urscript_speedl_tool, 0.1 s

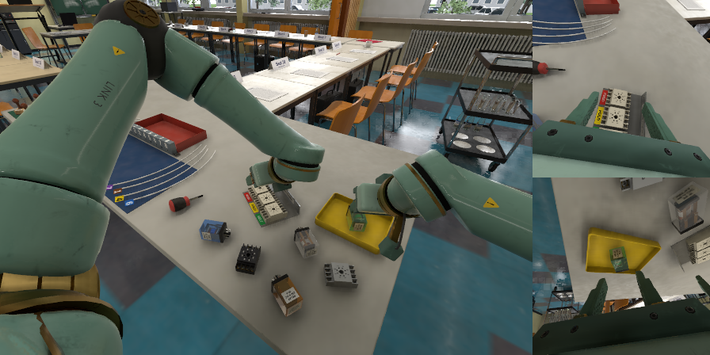R 220 357 358, 4 80 60, -100 -2 9, 50. L -3 367 482, -29 69 66, 92 1 39, 76. Camera 455, 0 61 80, 100 0 0

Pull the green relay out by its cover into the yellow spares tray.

speedl(in_tool([-0.021, 0.005, -0.072, 0.00, 0.00, 0.00]), a=5) # right
rq_move(138) # right
speedl(in_tool([0.025, 0.003, -0.069, 0.00, 0.00, 0.00]), a=5) # left
rq_move(78) # left
